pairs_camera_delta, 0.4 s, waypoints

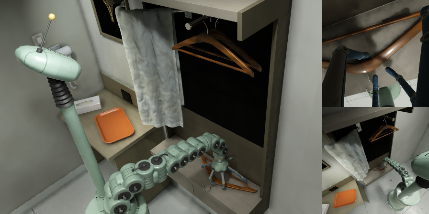R 361 449 1797, 15 79 59, -50 58 -65, 58, tips 0 -35 191, 138 -45 165, 21 28 191, -20 28 191, -138 -45 165. Camera 1503, -15 -79 -59

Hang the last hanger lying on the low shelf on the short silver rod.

position x=+2 y=+13 z=+9 thumb thumb_x=+0 thumb_y=+0 thumb_z=+0 index index_x=+0 index_y=+0 index_z=+0 middle middle_x=+0 middle_y=+0 middle_z=+0 ring ring_x=+0 ring_y=+0 ring_z=+0 little little_x=+0 little_y=+0 little_z=+0
